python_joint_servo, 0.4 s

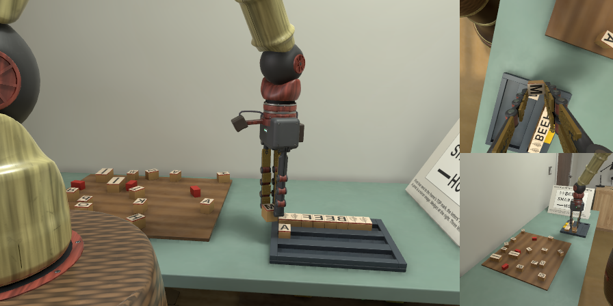R joints 50 15 35 96 1 34 33, 364 -398 86, 0 2 -100, 100 9 0, 33. Torso joints 231. Base. Camera -392 -195 386, 96 -14 -25, -14 -99 0
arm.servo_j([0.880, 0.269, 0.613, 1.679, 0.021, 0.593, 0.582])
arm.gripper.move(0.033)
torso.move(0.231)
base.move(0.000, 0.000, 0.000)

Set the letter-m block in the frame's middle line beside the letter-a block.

arm.servo_j([0.963, 0.342, 0.595, 1.597, 0.001, 0.613, 0.859])
arm.gripper.move(0.024)
